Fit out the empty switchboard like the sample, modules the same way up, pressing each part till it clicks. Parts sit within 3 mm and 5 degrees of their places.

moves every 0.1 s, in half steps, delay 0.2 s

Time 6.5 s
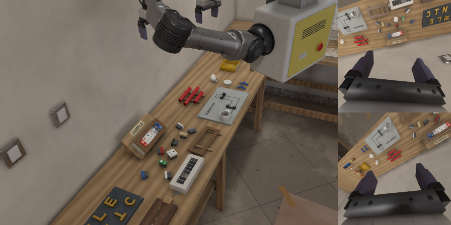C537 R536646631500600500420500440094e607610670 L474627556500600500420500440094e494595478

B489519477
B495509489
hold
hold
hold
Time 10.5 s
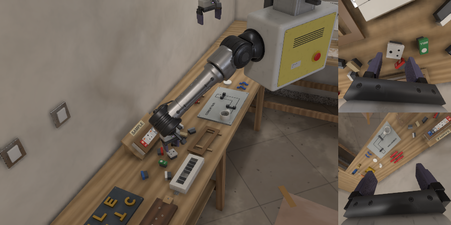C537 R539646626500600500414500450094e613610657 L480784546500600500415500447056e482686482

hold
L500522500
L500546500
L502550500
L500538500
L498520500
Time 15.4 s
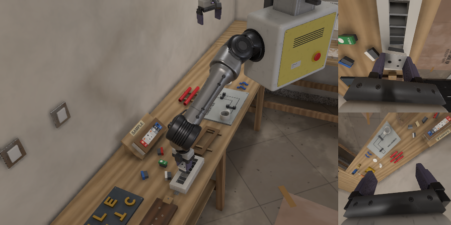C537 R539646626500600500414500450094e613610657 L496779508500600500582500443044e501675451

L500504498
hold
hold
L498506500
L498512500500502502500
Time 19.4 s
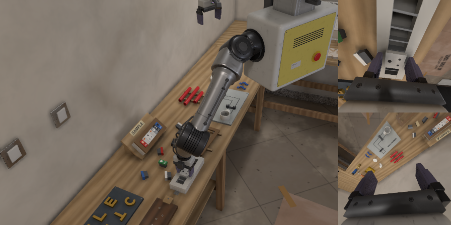C537 R539646626500600500414500450094e613610657 L496789507500600501588501453056e507684451

L480476531493524512500
L474482539489528515500
L468486550489530517500
L463488556489532517500
L459492560489532517500
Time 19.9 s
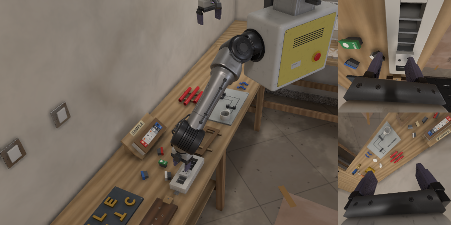C537 R539646625500600500414500450094e613610657 L492784514490599495578505438056e503684454

L457494566489532517500
L458496570489530515500e481534553
L458498570489530515500e481532557
L455500568489532517500e485532557
L457502566489532517500e491532555
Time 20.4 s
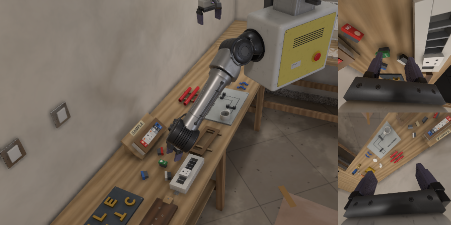C537 R539646625500600500414500450094e613610657 L481782531473596490556507418056e498692466

L461506564489530517500e493532554
L463508560489530517500
L467510554489532517500
L470512546491532516500
L478516535491528514500
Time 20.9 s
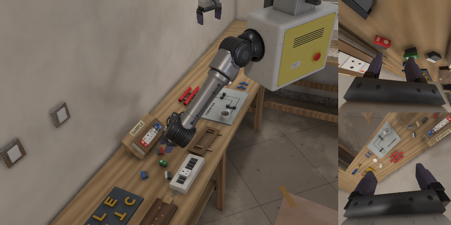C537 R539646626500600500414500450094e613610657 L470784547456589490530504405056e496700480

L483518527491524512500
L491512516
L498506506500504502500
L500500498
hold
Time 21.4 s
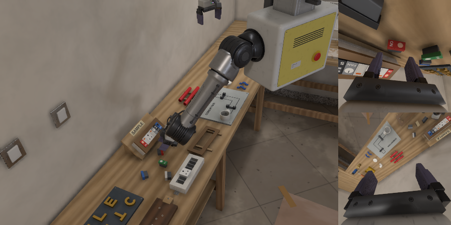C537 R539646626500600500414500450094e613610657 L466787555446584494510500401056e496704489

L500504498
L500524498
L500544498
L502548500
L502540500
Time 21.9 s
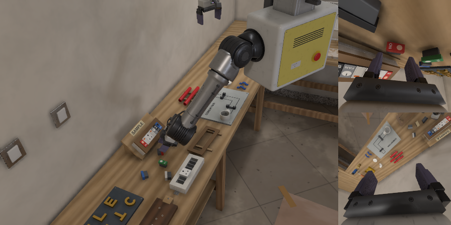C537 R539646625500600500414500450094e613610657 L466790554446584495510500401056e497705489

L500522500e503506512
hold
hold
L500500500500500500477
hold
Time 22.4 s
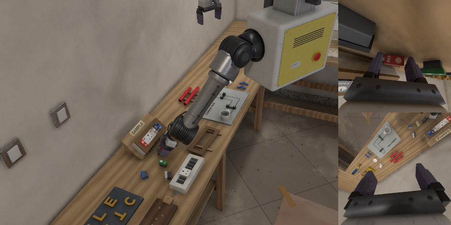C537 R539646626500600500414500450094e613610657 L466797555446584495510500401056e499708493

hold
hold
hold
hold
hold
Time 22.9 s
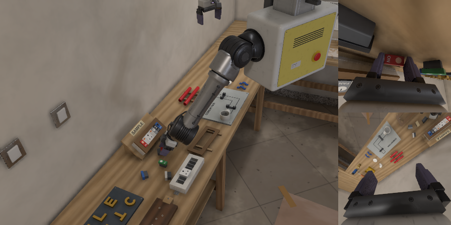C537 R539646626500600500414500450094e613610657 L466797555446584495510500401045e499708493

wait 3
L500464498
L502432498498502500500
L501434490492510494500
L507458484483518489500
L511476479479524487500
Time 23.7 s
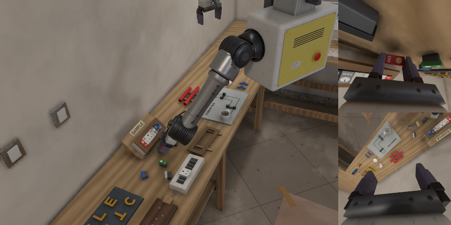C537 R539646626500600500414500450094e613610657 L466790554446584495510500400043e497705489

L511482477477526485500
L511486475477526483500
L511486473477526483500
L513488471477526485500
L514488469477526485500
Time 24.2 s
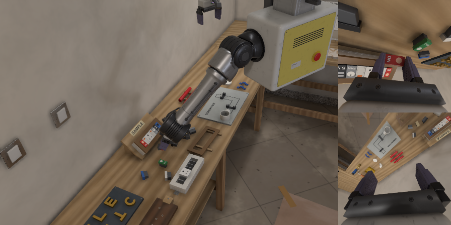C537 R539646626500600500414500450094e613610657 L468783549455589490488482402043e490697485

L516490467477526485500
L514490465477526485500
L514490465477526485500e480472497
L516490463477526483500
L514492461477526485500
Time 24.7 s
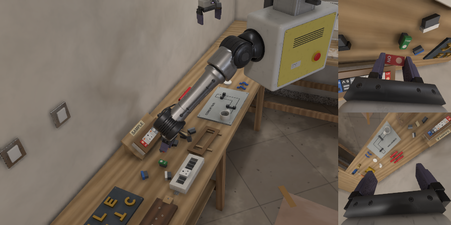C537 R539646626500600500414500450094e613610657 L472780541463591481462467414043e485690483

L518494459477526485500
L518494459477526485500
L516494459477524483500
L516494457475526485500
L518496459477526485500
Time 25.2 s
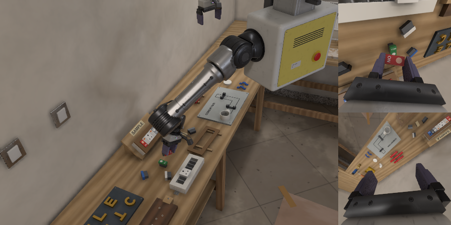C537 R539646625500600500414500450094e613610657 L477778531470591470438458434043e482684481

L518498459477526485500
L516498457477526485500
L516498459477526485500
L518498459477526483500
L516498461477526483500
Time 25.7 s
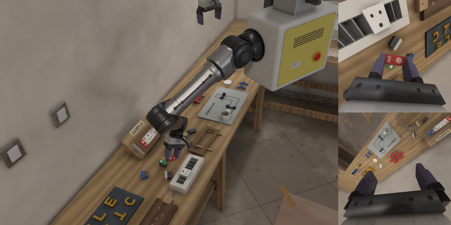C537 R539646626500600500414500450094e613610657 L481777520474587458419456460043e480681480

L514498461477526485500
L514500463477526485500
L514502463475526485500
L512502465477526485500
L512502467477526485500
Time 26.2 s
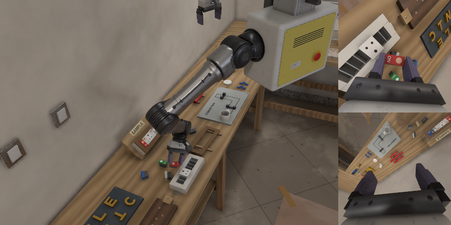C537 R539646626500600500414500450094e613610657 L485776509474581447407464490043e480680479

L510502469477526485500
L511504471477526485500
L509504476477526485500
L509506476477526485500
L507506480477526485500
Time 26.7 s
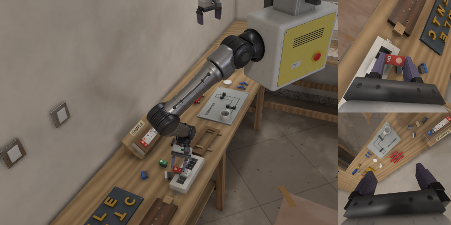C537 R539646626500600500414500450094e613610657 L488777501471572437404478519043e481682480

L505506482477526485500
L505512486479522487500
L503518488486518491500
L502512494492510494500
hold
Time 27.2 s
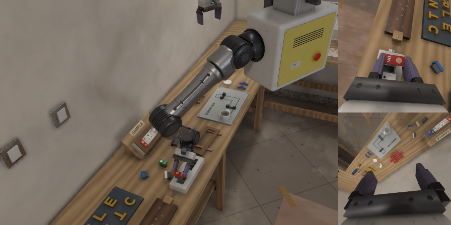C537 R539646626500600500414500450094e613610657 L490779495465563431410496543043e483686482

L500500500
hold
hold
hold
L500506500
L500514502502500500500
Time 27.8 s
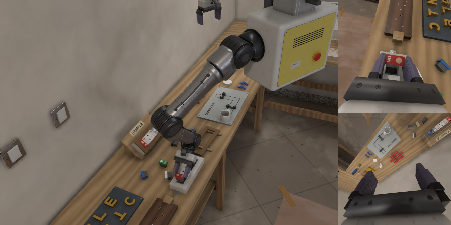C537 R539646625500600500414500450094e613610657 L490781495463561430412500547043e483688483

L500518502
L500516500
L500516500
L500516500
hold
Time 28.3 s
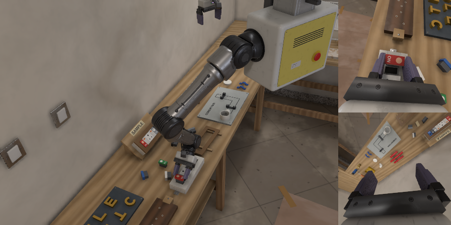C537 R539646626500600500414500450094e613610657 L490784495463562431412500547043e485689483

hold
L500500500
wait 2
L500506500
L500510500500500500512
hold
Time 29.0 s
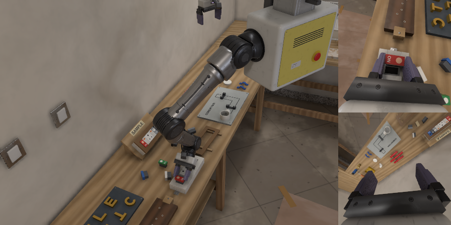C537 R539646626500600500414500450094e613610657 L490786495463562431412500547043e485691484

hold
hold
hold
L500502500
L500498500
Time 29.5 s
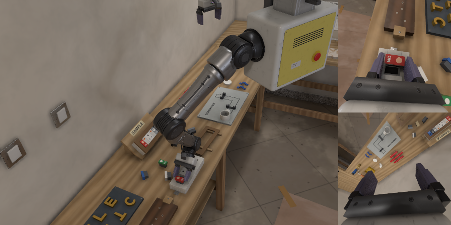C537 R539646626500600500414500450094e613610657 L490787495463562431412500547052e486692484

L498480496
L495460490
L493456484
L499466484
L515484481
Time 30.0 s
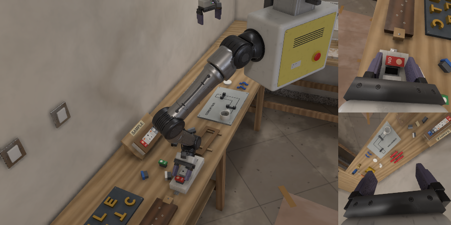C537 R539646626500600500414500450094e613610657 L490783494463562431412500547055e484689483

L529496478
L533504480
L527508487
L516516491
L506522496
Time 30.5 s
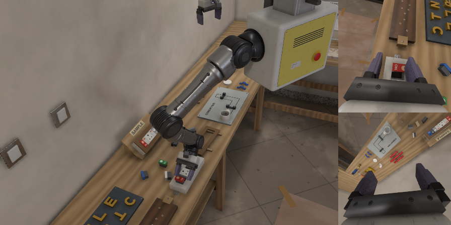C537 R539646625500600500414500450094e613610657 L494779489463562431412500547055e483685479

L500526500
L500526502
L502522502
L502520502e503512512
L504520504
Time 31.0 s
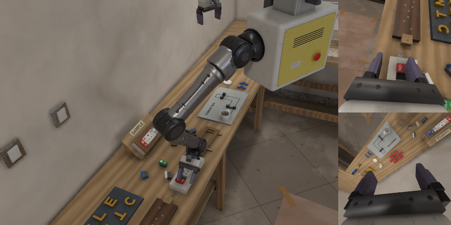C537 R539646625500600500414500450094e613610657 L495784488463561431412499547055e486689480

hold
hold
hold
L506502500
L504492502500502494500
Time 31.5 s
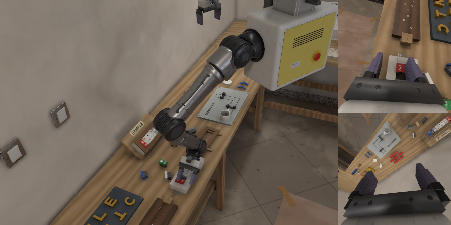C537 R538646625500600500414500450094e613610657 L495785488462561431412498547056e486690481

L496486504505508486500
L485482511511516477500
L479484513515522473500
L479490517517522473500
L479494519519522473500
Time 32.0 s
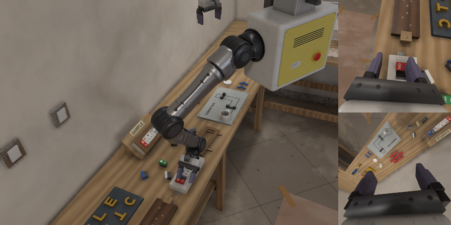C537 R539646626500600500414500450094e613610657 L494783489464567436415504552055e483685480

L475496519519522473500
L473496519517524471500
L471498522517524471500
L471498524519524473500
L469500526519522473500
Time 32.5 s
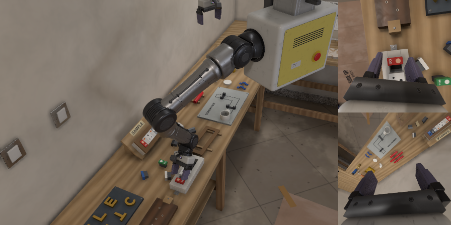C537 R539646625500600500414500450094e613610657 L488781494471584454430514570055e478674477

L469502524517522473500
L469504526517522473500
L469504524519524473500
L471506524519524473500
L473508521517524471500
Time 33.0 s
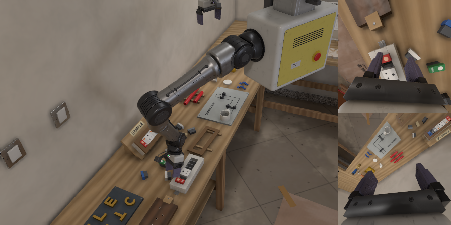C537 R539646626500600500414500450094e613610657 L480781500486595473450517585055e474665476

L475510521517522471500
L477510519517522473500
L479510517517524473500
L483514517517524471500
L485516515519524473500
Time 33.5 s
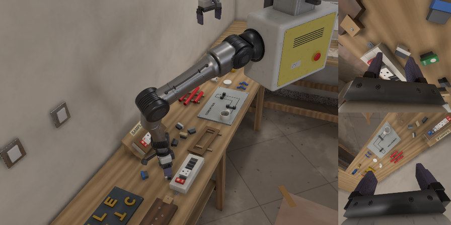C537 R539646626500600500414500450094e613610657 L473783506507599489473512595055e473662478

L489518513517522475500
L492520508515520477500
L498514508509512486500
L500506504
hold
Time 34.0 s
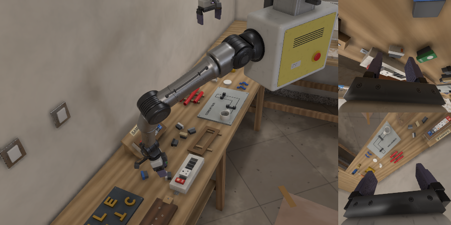C537 R539646625500600500414500450094e613610657 L469788510529596500494502600055e474669481

hold
L502524500
L502546500502500500500
L504552502
L500540500
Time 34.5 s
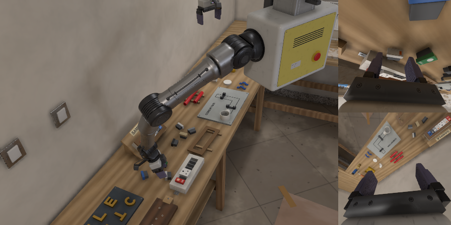C537 R538646625500600500414500450094e613610657 L469791510531595501496500600055e474671481

L498522500
hold
hold
L500500498500500500477
L500500500
hold
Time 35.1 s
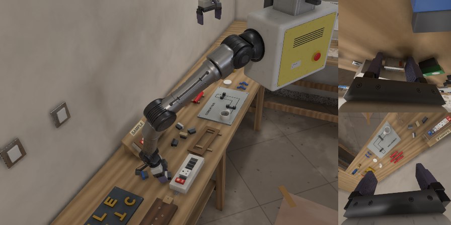C537 R539646625500600500414500450094e613610657 L470798510531595502496499600055e478680484

hold
hold
hold
hold
hold
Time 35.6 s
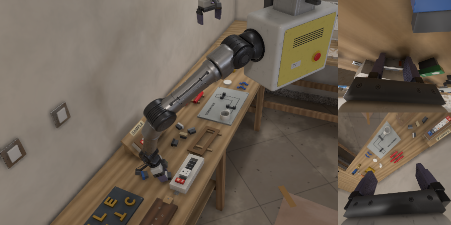C537 R539646626500600500414500450094e613610657 L470798510531595502496499600044e478680484

L502474498496496506500
L504450496491492512500
L504444494485486521500
L508454496483482525500
L514460495481482527500
L514464491481482529500
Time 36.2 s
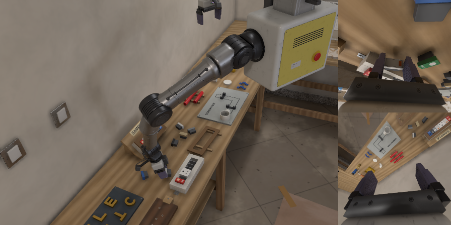C537 R538646625500600500414500450094e613610657 L470791509522597498490505599044e474670482

L514468491482480531500
L518472491482480531500
L518474491482480531500
L518476491482480531500
L519480489481480529500
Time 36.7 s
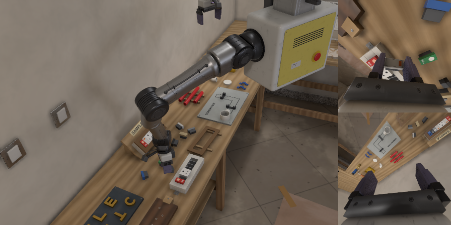C537 R539646625500600500414500450094e613610657 L474781507498599483471516594044e472662479

L522484491481480529500
L522486491481480529500
L523488489481482529500
L523490489481482529500
L523492489481480529500e507538520
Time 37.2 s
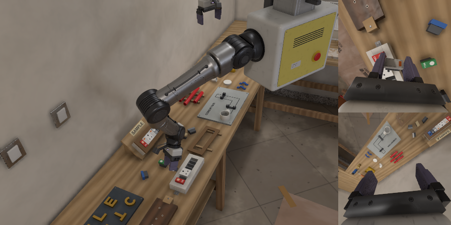C537 R539646626500600500414500450094e613610657 L479776505477591465450520584044e473666479

L523496489479480529500
L522498491479482529500
L521500489481482529500
L521502489482482531500
L519504489482480531500
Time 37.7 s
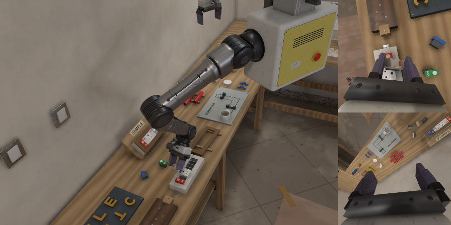C537 R539646626500600500414500450094e613610657 L485774502463575445432518571044e476676483

L518506493481480529500
L514506493479482529500
L512510493481482529500
L512518493485484525500
L510522495487488519500
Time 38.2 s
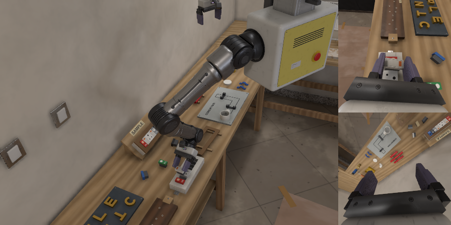C537 R539646626500600500414500450094e613610657 L490775499456553427417507555044e481689488

L504514498493494510500
hold
L498500500
hold
hold
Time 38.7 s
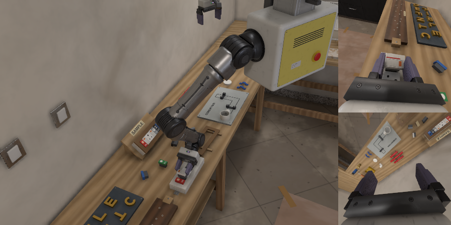C537 R539646626500600500414500450094e613610657 L492779498456539419412500547044e486696492

hold
L500508500
L500516500
L500520500
L500518500
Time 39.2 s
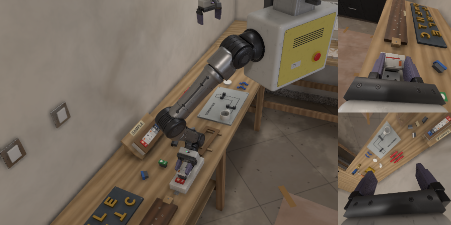C537 R539646625500600500414500450094e613610657 L492780498456540419412500547044e487697492

L500516500
L500514500
L500508500
hold
hold
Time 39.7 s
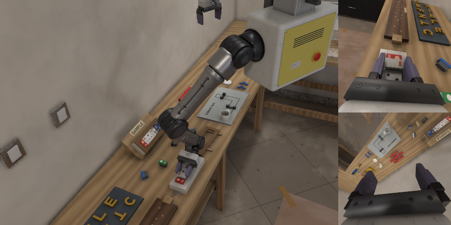C537 R539646626500600500414500450094e613610657 L492784498456540419412500547044e489699494

L500506500
L500510500500498500512
L500510500
hold
hold
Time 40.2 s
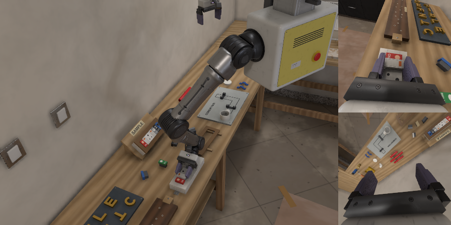C537 R539646626500600500414500450094e613610657 L492785499457539419412500547044e489700494

hold
hold
L498496500
L498480498506500498500
L500466496510500493500
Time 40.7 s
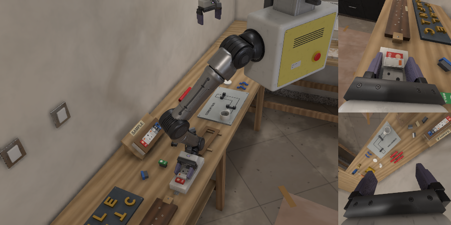C537 R539646626500600500414500450094e613610657 L492786498457539419412500547056e489701495

L498464492512500493500
L502474492512500493500
L517486487510500495500
L529494480506500498500
L533504480502500498500
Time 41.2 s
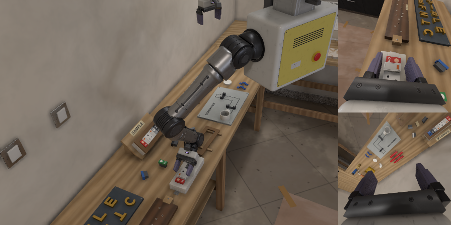C537 R539646625500600500414500450094e613610657 L492779497459548422412500547056e485693489

L529510484
L516516493
L506522498
L500524500
L500524500
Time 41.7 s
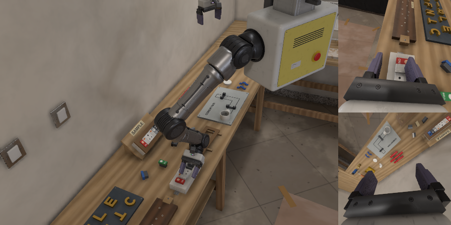C537 R539646626500600500414500450094e613610657 L499780493460550424412500547056e486694487

L500522500
L502522502
hold
hold
hold
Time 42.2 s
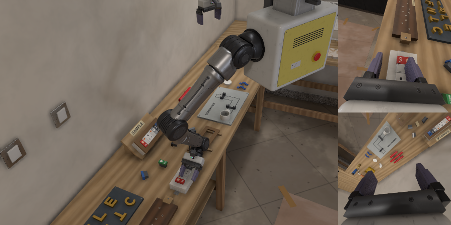C537 R538646625500600500414500450094e613610657 L498785493459549423412499547056e488697488

L506502500
L506492506
L502484530502506494500
L493478564506510494500
L493482594508512494500e488504541
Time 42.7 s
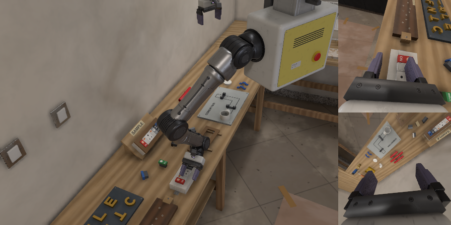C537 R539646625500600500414500450094e613610657 L499784494459550424412500547056e488697488

L493486606506512494500
L494490610506512494500
L494494610506510496500
L494496608506510496500
L494498610504510496500
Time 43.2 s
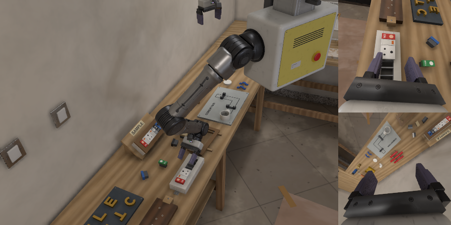C537 R539646626500600500414500450094e613610657 L497780520454557432417501556056e486698498

L492498611504508496500
L492500611506508498500
L494502610506508498500
L494502610506510496500
L494504610506510496500
